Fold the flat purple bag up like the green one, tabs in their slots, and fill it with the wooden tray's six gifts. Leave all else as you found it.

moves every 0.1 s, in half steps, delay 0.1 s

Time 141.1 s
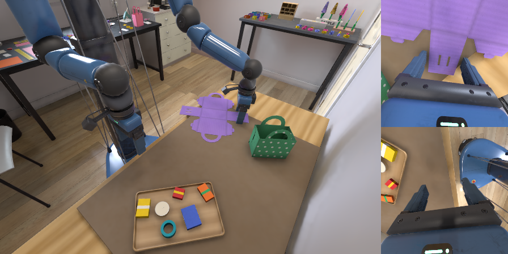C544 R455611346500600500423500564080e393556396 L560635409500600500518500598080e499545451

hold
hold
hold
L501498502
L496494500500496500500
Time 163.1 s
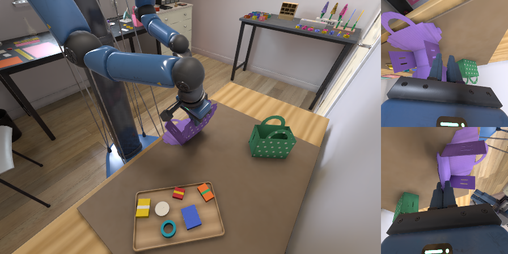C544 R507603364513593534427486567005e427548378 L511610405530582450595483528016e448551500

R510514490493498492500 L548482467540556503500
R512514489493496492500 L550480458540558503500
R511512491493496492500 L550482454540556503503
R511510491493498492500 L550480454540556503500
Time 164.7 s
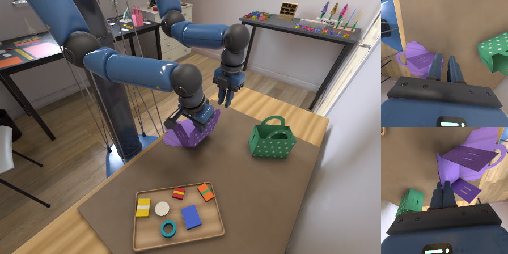C544 R511607361522594526424500565005e426549379 L534601387500600500576500436019e485549449

L486528496499468498500
L495524498499476498497
L498516501500484500500
L498508501500492500487
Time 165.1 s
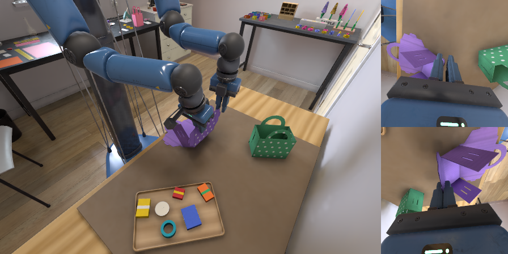C544 R511607361522594526424500565005e426549379 L531607386500600500589500454013e484550450

L500504500
R500500500
hold
L498500501500492500500
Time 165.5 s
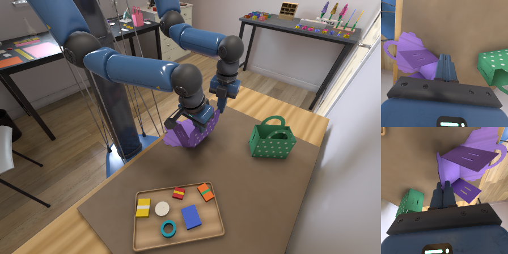C544 R511607361522594526424500565005e426549379 L531608386500600500590500457000e484550450

L492500502500450500500
L484500504500408500500
L480500502500390500500
L481500499500386500500
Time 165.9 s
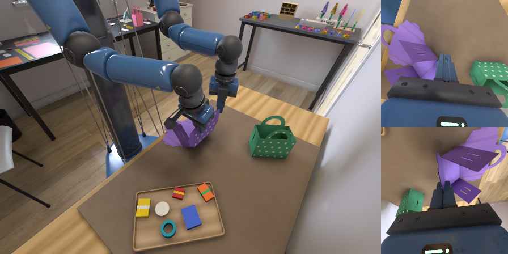C544 R511607361522594526424500565005e426549379 L530608386500600500600500492000e483550451

L483500494500386500500
L484500493500392500510
L490500494500432500507
hold
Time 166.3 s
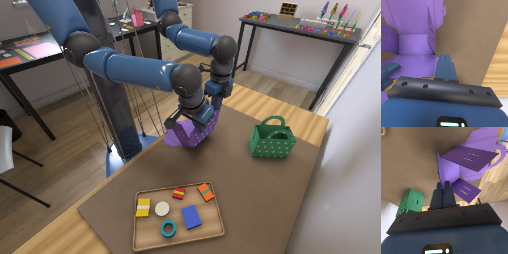C544 R511607361522594526424500565005e426549379 L526608385500600500572500569000e481551451

hold
L500500500500500500500
hold
hold
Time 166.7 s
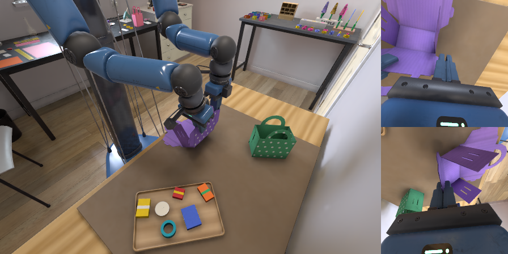C544 R511607361522594526424500565005e426549379 L525608385500600501565499576004e481551451

L499500494
L496500489500504500500
L500500488500524500500
L509500491500548500500
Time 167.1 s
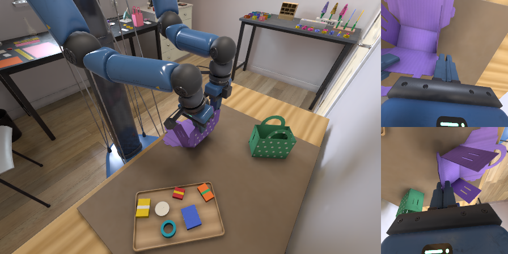C544 R511607360522594526424500565005e426549379 L525608384500600501566499575004e481550450

L511498491500574500500
L509500491500586500500
L505500493498558501500
L501496497498522501504
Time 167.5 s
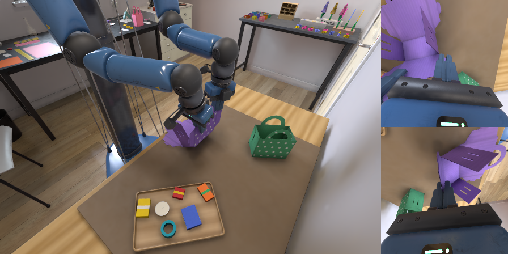C544 R511607360522594526424500565005e426549379 L527608382500600501594499534004e483549448

L498490513500510500500
L497480524500512500508
L499462519500518500500
L501448506498526501506
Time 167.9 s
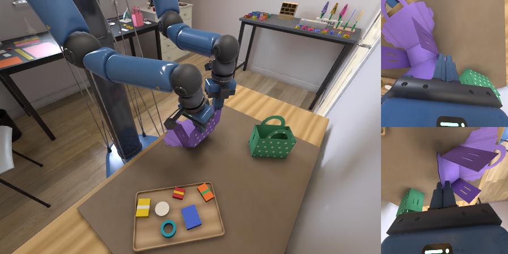C544 R512607360522594526424500565005e426549379 L527606384500600501598500521011e482550450

L500452491489544504500
L498468480477562508504
L499482478471572509500
L498490476466576510503
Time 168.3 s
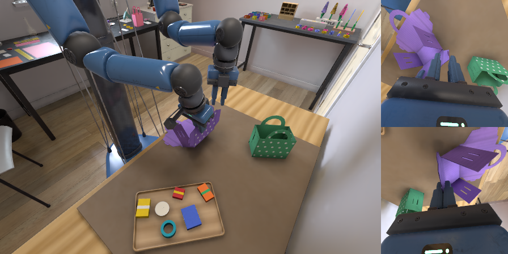C544 R511607361522594526424500565005e426549379 L527596383496600492599503488021e483550451

L497492479469570510500
L496494484474560510500
L497496490484536504500
hold
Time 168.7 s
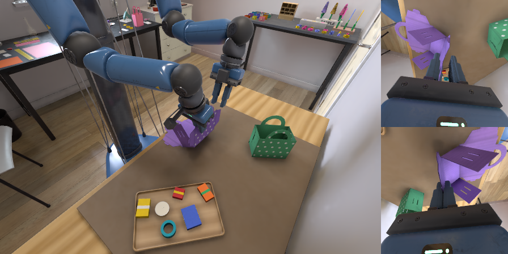C544 R511607361522594526424500565005e426549379 L526594378480595476579501439024e486550452

hold
L498500501500500500500
hold
L498502497500500500495
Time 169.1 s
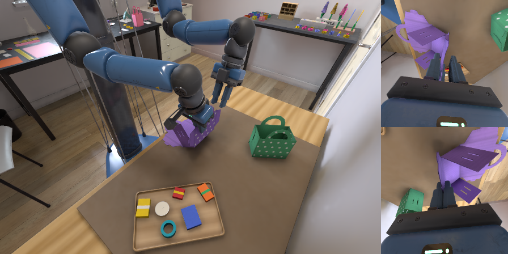C544 R511607361522594526424500565005e426549379 L526594378478594475576500435024e486550452

L485510481
L472520465500500500492
L474534469
L481544478
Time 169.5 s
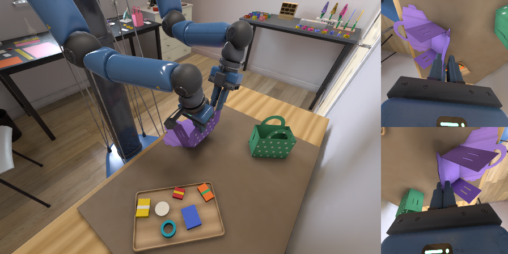C544 R511607361522594526424500565005e426549379 L523597374478594475576500435016e485550451

L488542486
L491534491498500501497
L494524494
L496514497500500500493
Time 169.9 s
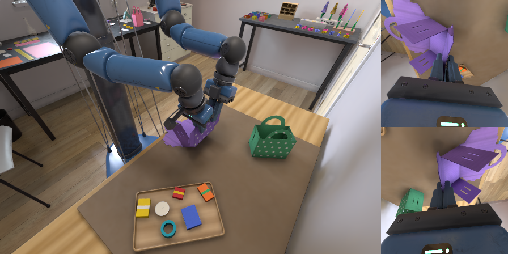C544 R511607361522594526424500565005e426549379 L520606370478594474576500435013e485549449

hold
R500500500499500498510
hold
R500498500500500500500
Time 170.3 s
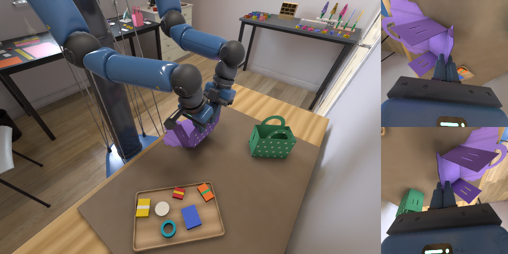C544 R511607361522594526424500565005e426549379 L519607370478594474576500435006e485549449

L500500500
R500500500
hold
R497496499
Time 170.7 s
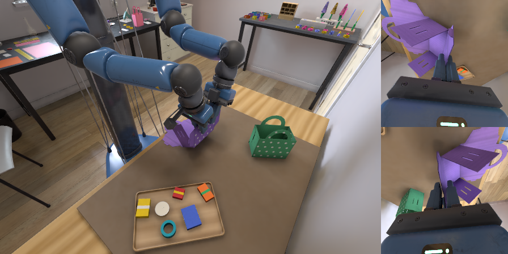C544 R511607361522594526424500565015e426549379 L519607370478594474576500435006e485549449

R492472493
R484448484498500501500
R474444469489500509500
R462458457478500519503
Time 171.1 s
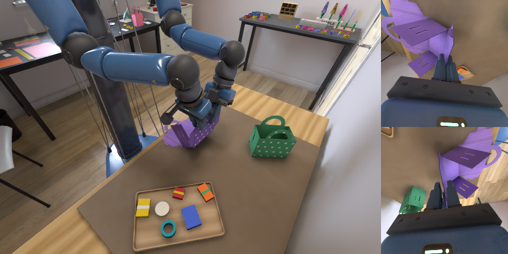C544 R509600358521595524424501565015e425549379 L519607370478594474576500435006e485549449

R457480448469500526500
R454500446466500530500
R461518455476500523500
R474530469
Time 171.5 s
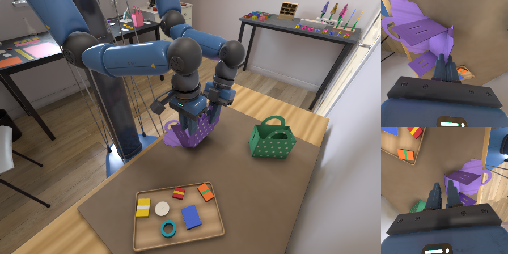C544 R500597347503600503424500565018e426549379 L519607370478594474576500435006e485549449

R484524484497500502500
hold
hold
hold
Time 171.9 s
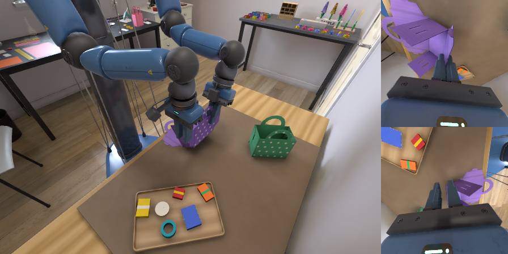C544 R497601344501600501424500565018e425549379 L519607370478594474576500435006e485549449

hold
hold
R503498501
hold
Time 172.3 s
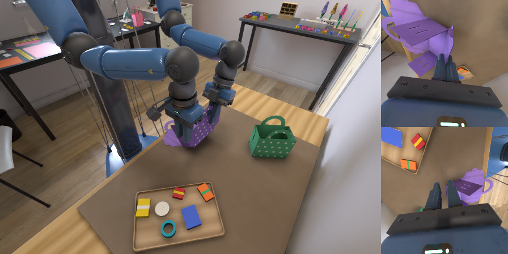C544 R497601344501600500424501565018e425549379 L519607370478594474576500435006e485549449

hold
hold
R502516508499518503497
R504530516499534503500
R503532514500532500500
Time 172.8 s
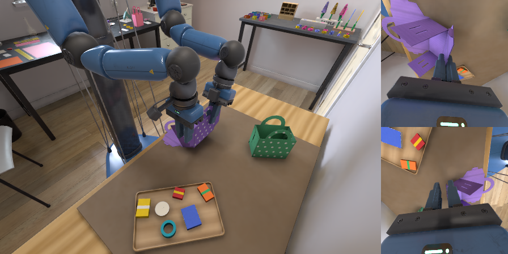C544 R497602344500600500428500569018e425549379 L519607370478594474576500435006e485549449

R499526507500524500497
R497516504500514500500
R498508501499508498487
hold
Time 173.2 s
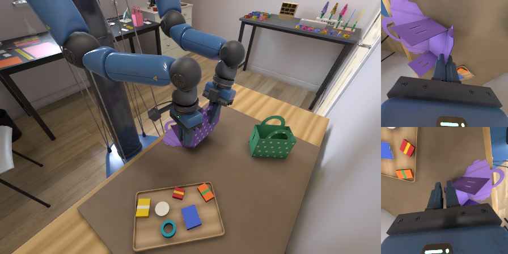C544 R498608347500600500442500581013e425549380 L519607370478594474576500435006e485549449

R500500500
R500500500
R498500501500508500500
R497500506500548500500
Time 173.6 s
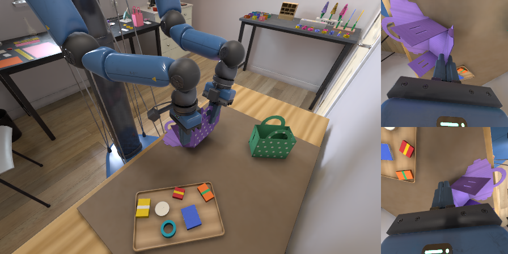C544 R498608347500600500443501582000e425550380 L519607370478594474576500435006e485549449

R494500515500592500500
R495500519500610500500
R499500519502614499500
R504500519502616499500
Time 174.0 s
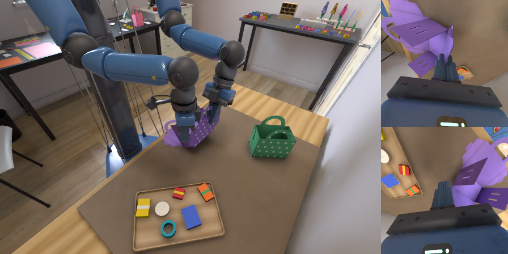C544 R497608349500600499497501600000e423550381 L519608370478594474576500435006e485549449

R507500517500608500510
R506500510500566500507
R502500503
R500500500500504500500
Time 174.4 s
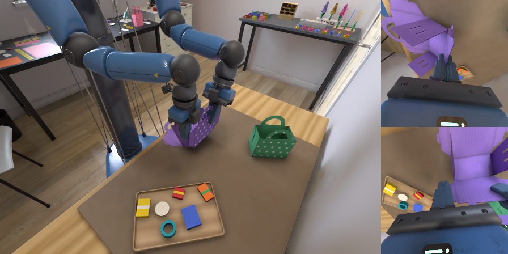C544 R498608352500600500564500577000e423550382 L519608370478594474576500435006e485549449

hold
hold
R501500502
R506500506
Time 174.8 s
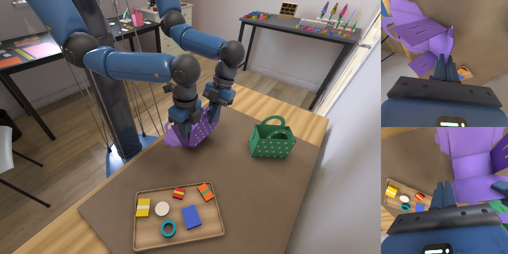C544 R498608352500600500565500576004e424550382 L519607370478594474576500435006e485549449

R510498506502496499500
R512498500502476499500
R510500492500452500500
R511500491500426500500
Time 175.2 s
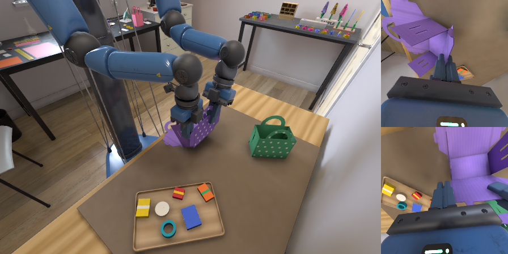C544 R499608353500600500559500581004e425550382 L519607370478594474576500435006e485549449

R512500493500412500500
R508498498499440498500
R500498500499478498504
R487490501500492500500
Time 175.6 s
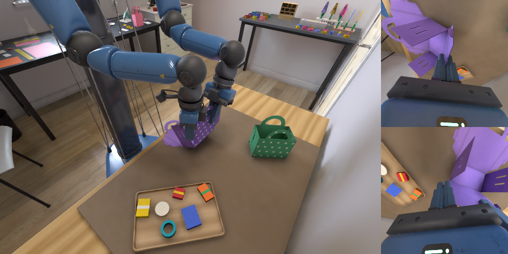C544 R501608351500600500511500599004e427549381 L520607370478594474576500435006e485549449

R474482498500490500509
R479474500
R491470505500498500517 L500502500
R498468505 L504516495
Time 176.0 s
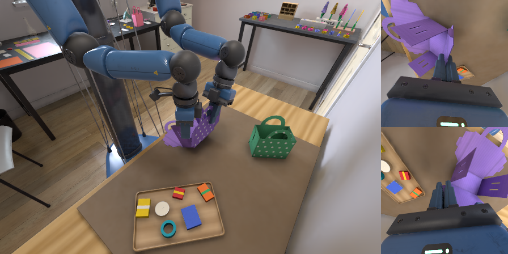C544 R498605351500600500505500600013e424550382 L519607370478594474576500435006e485549449

R503470505500498500513 L511530491
R513482502 L513534490
R521494500501496502513 L510532492
R525504500501494502500 L507528496
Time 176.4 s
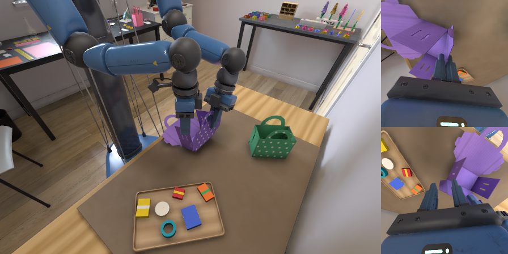C544 R499599352501600500503500600034e424550382 L521613368477594474576500435006e487548447

R527508499500494500510 L503524498
R524510498500494500500 L502516499
R521512497 L502508499500500500500
R515518498500498500500
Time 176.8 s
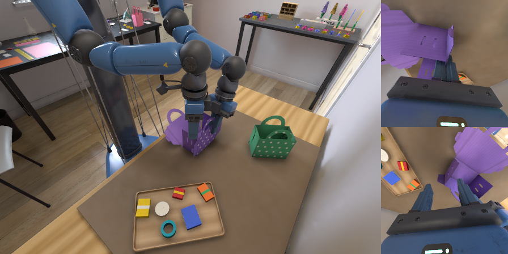C544 R504601352500600500499500600057e430548380 L522618368477594474576500435006e488547445

R509522500500498500500
R504522500
R502520499500500500503
hold
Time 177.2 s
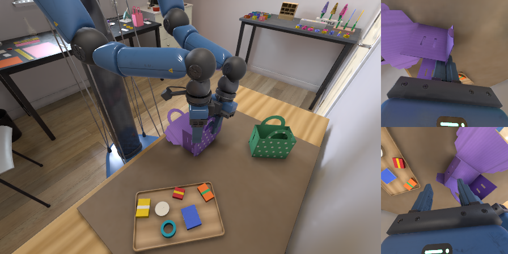C544 R506605352499600500497500600057e432547380 L522618367477594474576501435006e488547445

R500502500
hold
hold
hold
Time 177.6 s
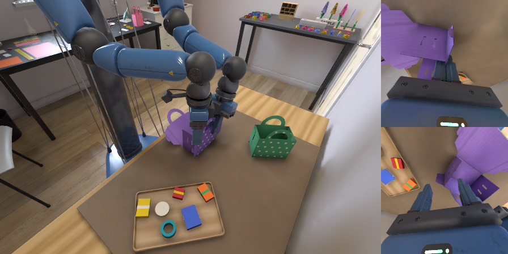C544 R506606352500600500498500600060e432547380 L522618367477594474576501435006e488547445

hold
R502518499
R502536499
R502540499
R503536501
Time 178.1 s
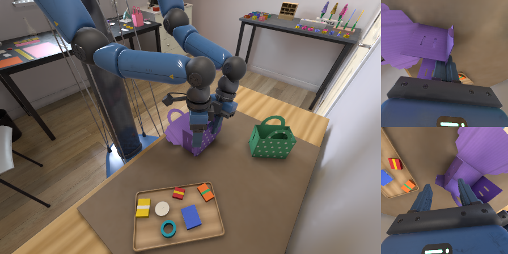C544 R507610352499600500498500600060e432546380 L522618367477594474576501435006e488547445

R501522506
R496506514499500498490 L498504501
R490500515
R483500510500500500480
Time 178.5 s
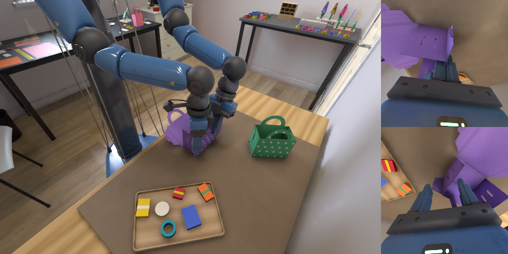C544 R507615353500600500498500600060e432547380 L522618367477594474576501435006e488547445

R485500506502504499500
R493500504502514499478
R501500502500544500500
R503500501501574502492
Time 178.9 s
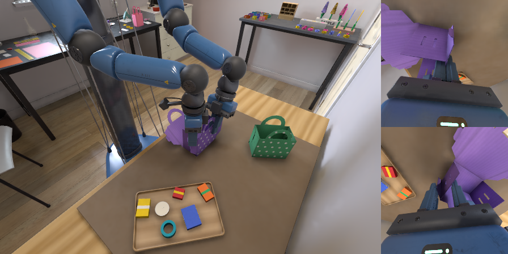C544 R504615355501600500502500600030e429548382 L522618367477594474576500435006e488547445

R503500501501588502500
R501500502500586500478
R499500503500554500500
R499500503500518500500
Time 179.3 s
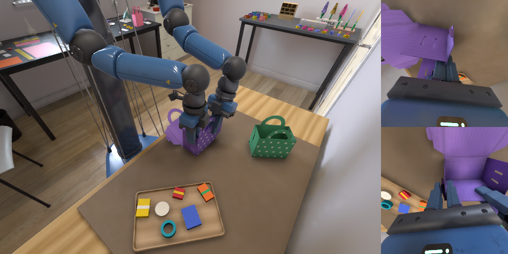C544 R504615355500600500559500581008e429548382 L522618367477594474576500435006e488547445

hold
R500500500500498500514
hold
hold
hold
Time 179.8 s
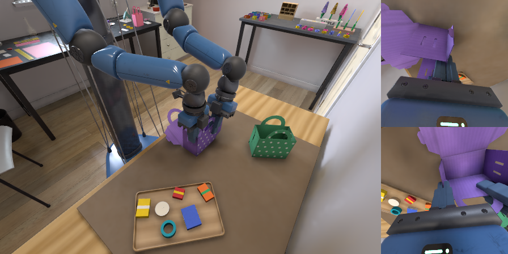C544 R504615355500600500566500575001e429548382 L522618367477594474576500435006e488547445

hold
R500500500
R500496500
R500474500
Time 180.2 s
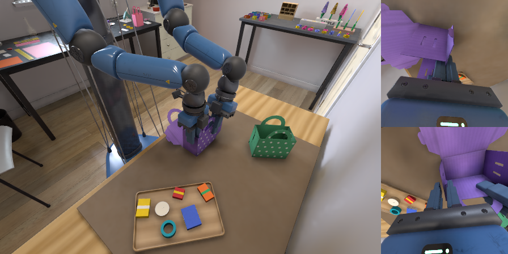C544 R504615355500600500565500576016e429548382 L522618367477594474576500435006e488547445

R502452499502494499500
R504456495501470493500
R507474492501442486503
R508488489501424481500
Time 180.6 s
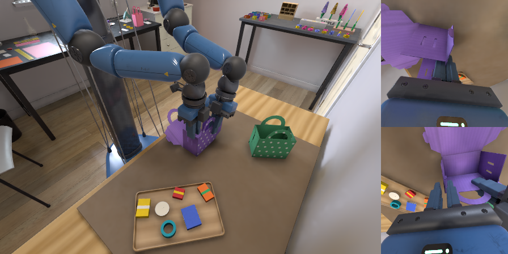C544 R504608355503600500557498582016e428549382 L522618367477594474576500435006e488547445

R508496489502414478505
R509498491502412478500
R509498491502412478500
R507498492502410478500
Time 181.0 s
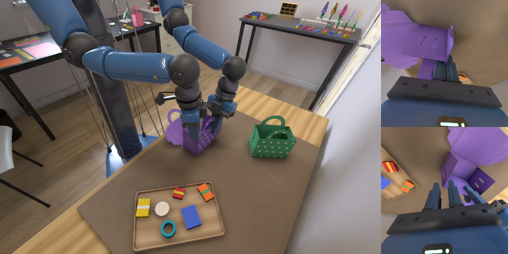C544 R506606353516598508498493600021e424550381 L522618367477594474576500435006e488547445

R505498493501412477503
R505498493502420478500
R503498494500432484500
R503498496500460491500
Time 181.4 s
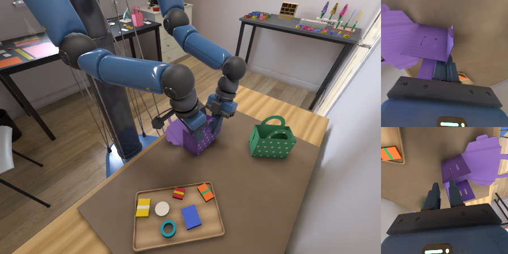C544 R507606351523595522437497578024e424549377 L522618367477594474576500435006e488547445

R500500500500486496500
hold
R500500500500500500500
R504500503501500502495
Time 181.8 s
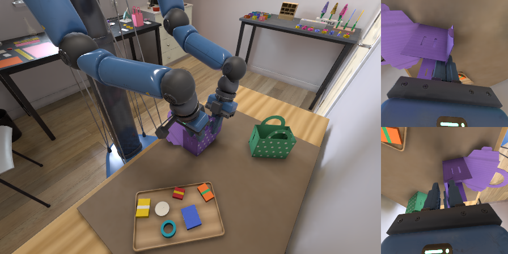C544 R507605351523594526424500565024e425549376 L522618367477594474576500435006e488547445

R517508518
R529520532500500500492
R526534531
R519544522
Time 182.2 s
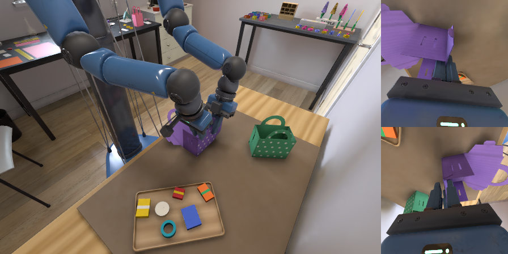C544 R511608354522594526424500565016e427548376 L522618367477594474576500435006e488547445

R512542514
R509536509500500500497
R506524506
R503512505500500500493
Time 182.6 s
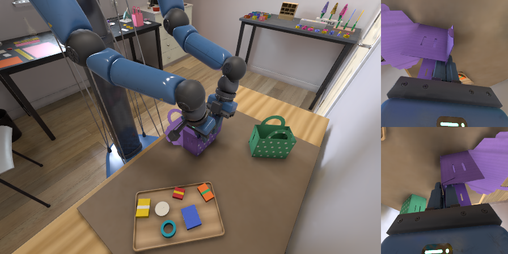C544 R514617358522594526424499565013e430547377 L522618367477594474576500435006e488547445

hold
L498504501500500500510
hold
hold
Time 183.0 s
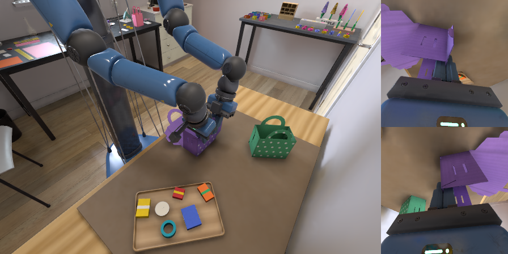C544 R514618358522594526424500565005e431547377 L522618367478594474576500435006e488547445

hold
hold
hold
L501494502
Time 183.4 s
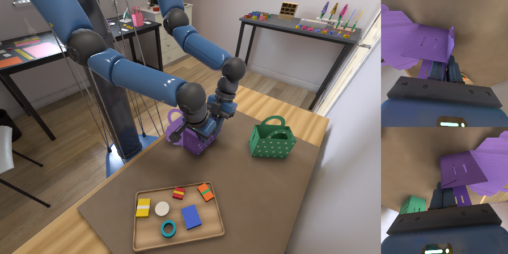C544 R514618358522594526424500565005e431547377 L522619367477594474576500435016e488547445

L508470510
L515446519500500500505
L523440529
L526448534503494498520
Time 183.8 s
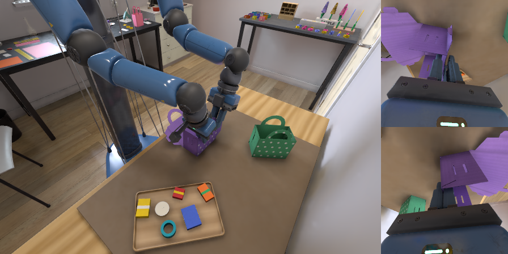C544 R514618358522594526424500565005e431547377 L524611370478594474576500435016e488548447

R500502500 L522470527514466497500
L514492517526438493524
L505504509532426491500
L497508504534422490511
